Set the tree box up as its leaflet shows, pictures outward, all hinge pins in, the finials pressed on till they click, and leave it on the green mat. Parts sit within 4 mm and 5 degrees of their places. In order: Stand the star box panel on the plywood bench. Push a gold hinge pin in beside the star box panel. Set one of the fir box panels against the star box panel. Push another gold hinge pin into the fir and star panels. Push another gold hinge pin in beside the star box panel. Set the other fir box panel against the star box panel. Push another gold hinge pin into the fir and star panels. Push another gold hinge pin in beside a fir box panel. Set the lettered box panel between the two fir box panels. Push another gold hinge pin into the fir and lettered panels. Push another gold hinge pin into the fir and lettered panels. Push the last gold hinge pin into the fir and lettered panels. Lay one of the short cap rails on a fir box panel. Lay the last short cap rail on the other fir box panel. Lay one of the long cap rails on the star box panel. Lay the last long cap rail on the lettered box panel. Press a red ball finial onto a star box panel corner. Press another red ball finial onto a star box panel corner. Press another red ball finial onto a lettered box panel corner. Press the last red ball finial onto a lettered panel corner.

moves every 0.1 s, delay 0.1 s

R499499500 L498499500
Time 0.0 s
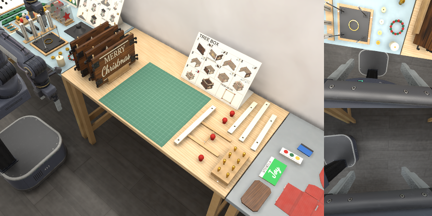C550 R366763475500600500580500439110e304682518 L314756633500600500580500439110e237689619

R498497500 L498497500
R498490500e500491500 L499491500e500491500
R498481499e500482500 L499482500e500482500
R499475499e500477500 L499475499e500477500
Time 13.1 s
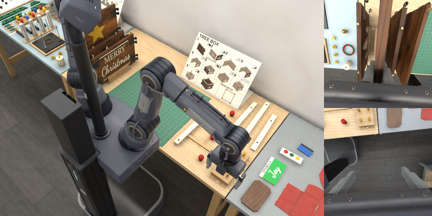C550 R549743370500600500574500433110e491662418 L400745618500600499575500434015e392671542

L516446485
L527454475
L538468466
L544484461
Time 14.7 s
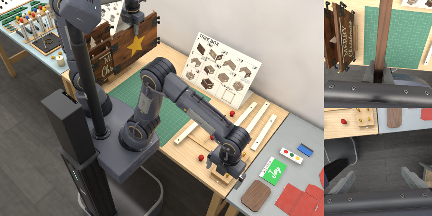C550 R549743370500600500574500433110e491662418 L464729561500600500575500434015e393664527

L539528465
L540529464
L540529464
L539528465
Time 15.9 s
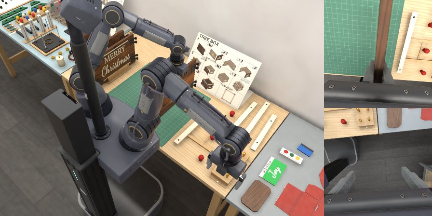C550 R549744370500600500574500433110e491662418 L516769514500600500575500434015e446676523

L516523485
L507522493
L501518500
L499514501
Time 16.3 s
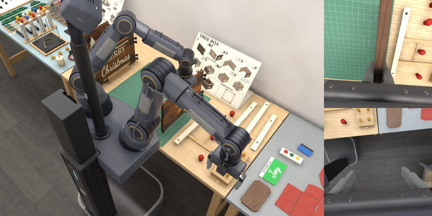C550 R549744370500600500574500433110e491662418 L524782507500600500575500434015e457684519

L499508501
L499504500
L498500500
hold
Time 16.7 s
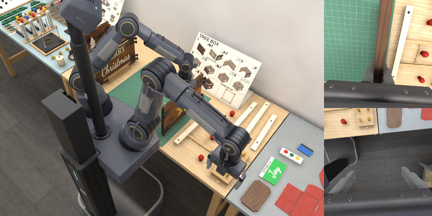C550 R549744370500600500574500433110e491662418 L524786507500600500575500434015e459685519

hold
L498500500500500500531
hold
hold
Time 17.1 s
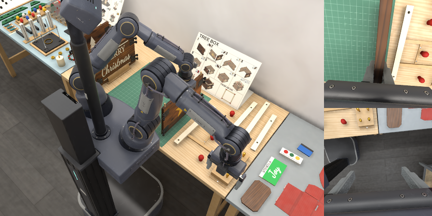C550 R549744370500600500574500433110e491662418 L524786507500600500575500434015e459685519

hold
hold
hold
R499499507501499499492 L499492500
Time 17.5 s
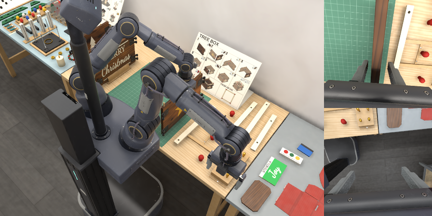C550 R549744370500600500574500433110e491662418 L524786507500600500575500434046e459685519

R502499519502498499500 L499478500
R504499534503496498476 L498464500
R507499548505494497500 L496455502
R508498557506493496468 L487457510
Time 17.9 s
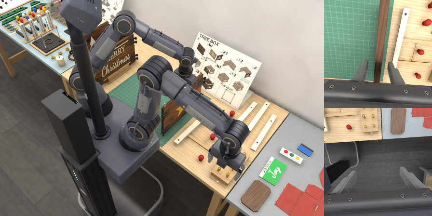C550 R551744380502600503577501436095e488662419 L524775507500600500575500434046e456682519

R510498561506493495500 L473467523
R509499561506493495481 L459481534
R509499563507492496500 L452488540
R511502561507492496477 L450493542
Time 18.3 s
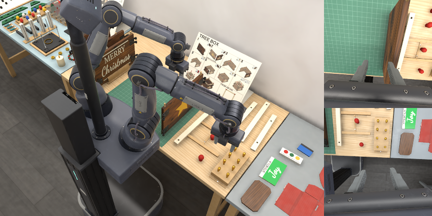C550 R557743410508599514584501446054e480661421 L509763520500600499575499434046e438672525

R513509560508491495500 L449494543
R515522550509490495490 L450494543
R518538536510490495500 L449494543
R520550519510491496500 L449494543
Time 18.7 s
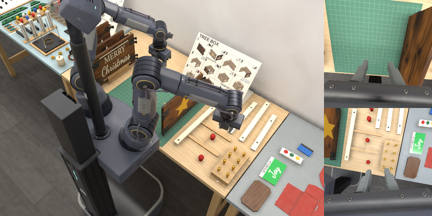C550 R562750430511596525590501457030e483661418 L491761537501600499575499434046e423668530

R519555503509492497500 L450493542
R518557494508492497500 L450493542
R517557490507492497500e552524482 L450494542
R517558490507493497500e551530477 L449494543
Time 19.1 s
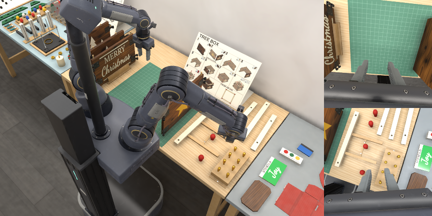C550 R571773432511592538595502469030e503667412 L471758555501600499575499434046e405666531

R517558490507493497500 L449493543
R515553495505494497500 L451493541
R511549501504496498500 L450494543
R507539506502498498500 L449494543
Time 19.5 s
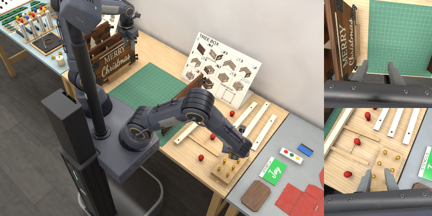C550 R578800430509587548598501479030e527685401 L447755576500600499575499434046e392666530

R503528508501499499500 L448494543
R501515507 L450494542
R500506503 L454495539
L463496531
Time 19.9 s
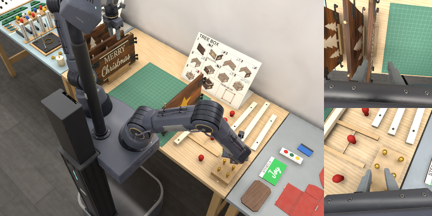C550 R580808432510587549598501480030e532691399 L427753594500600499575499434046e390666531

L473496522
L484497513
L492499505
R499499500
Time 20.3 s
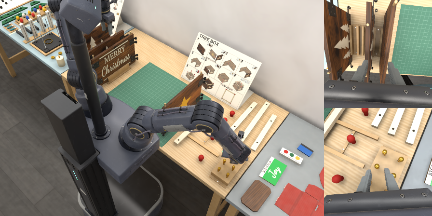C550 R580808432510587549598500480030e532691398 L419752601500600499575499434046e390667533

hold
hold
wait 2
R498498499
hold
